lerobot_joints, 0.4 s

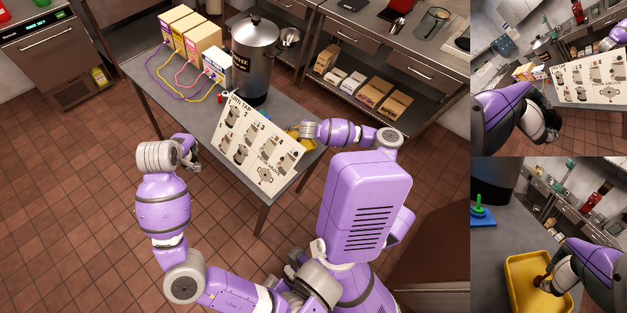R joints 118 77 -93 111 49 -94 104, 479 -453 894, 1 -3 -100, 35 -94 3, 9, tips 15 29 124, 15 64 126, 7 44 70, -10 40 63. L joints 145 29 -65 63 101 -94 -9, 573 115 1242, 0 0 -100, -62 79 0, 36, tips 14 -19 124, 23 -71 126, 7 -71 126, -10 -43 56. Torso joints 360. Base. Camera 228 264 1872, 35 -35 -87, -70 -71 0
{"right_j1.pos": 118.3, "right_j2.pos": 77.4, "right_j3.pos": -93.4, "right_j4.pos": 111.5, "right_j5.pos": 49.5, "right_j6.pos": -94.4, "right_j7.pos": 104.4, "right_grip.pos": 10, "right_thumb_x.pos": 15.1, "right_thumb_y.pos": 29.5, "right_thumb_z.pos": 124.3, "right_index_x.pos": 15.3, "right_index_y.pos": 64.0, "right_index_z.pos": 125.7, "right_middle_x.pos": 6.8, "right_middle_y.pos": 43.6, "right_middle_z.pos": 69.7, "right_ring_x.pos": -9.9, "right_ring_y.pos": 40.5, "right_ring_z.pos": 62.6, "left_j1.pos": 144.7, "left_j2.pos": 29.3, "left_j3.pos": -65.4, "left_j4.pos": 63.0, "left_j5.pos": 101.3, "left_j6.pos": -94.5, "left_j7.pos": -9.2, "left_grip.pos": 38, "left_thumb_x.pos": 13.6, "left_thumb_y.pos": -19.4, "left_thumb_z.pos": 124.3, "left_index_x.pos": 23.4, "left_index_y.pos": -70.8, "left_index_z.pos": 125.5, "left_middle_x.pos": 6.9, "left_middle_y.pos": -71.1, "left_middle_z.pos": 125.8, "left_ring_x.pos": -10.4, "left_ring_y.pos": -42.8, "left_ring_z.pos": 55.8, "t1.pos": 360.0, "forward.pos": 0.0, "left.pos": 0.0, "turn_left.pos": 0.0}

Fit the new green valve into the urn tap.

{"right_j1.pos": 120.2, "right_j2.pos": 77.5, "right_j3.pos": -91.3, "right_j4.pos": 111.5, "right_j5.pos": 51.0, "right_j6.pos": -97.1, "right_j7.pos": 102.1, "right_grip.pos": 10, "right_thumb_x.pos": 15.2, "right_thumb_y.pos": 29.5, "right_thumb_z.pos": 124.3, "right_index_x.pos": 15.3, "right_index_y.pos": 63.8, "right_index_z.pos": 125.8, "right_middle_x.pos": 6.1, "right_middle_y.pos": 43.3, "right_middle_z.pos": 74.2, "right_ring_x.pos": -9.9, "right_ring_y.pos": 40.1, "right_ring_z.pos": 65.5, "left_j1.pos": 144.7, "left_j2.pos": 29.3, "left_j3.pos": -65.4, "left_j4.pos": 63.0, "left_j5.pos": 101.3, "left_j6.pos": -94.5, "left_j7.pos": -9.2, "left_grip.pos": 22, "left_thumb_x.pos": 16.7, "left_thumb_y.pos": -40.3, "left_thumb_z.pos": 119.4, "left_index_x.pos": 22.4, "left_index_y.pos": -59.7, "left_index_z.pos": 122.5, "left_middle_x.pos": 5.9, "left_middle_y.pos": -60.9, "left_middle_z.pos": 122.6, "left_ring_x.pos": -10.6, "left_ring_y.pos": -42.0, "left_ring_z.pos": 56.5, "t1.pos": 360.1, "forward.pos": 0.0, "left.pos": 0.1, "turn_left.pos": 0.0}
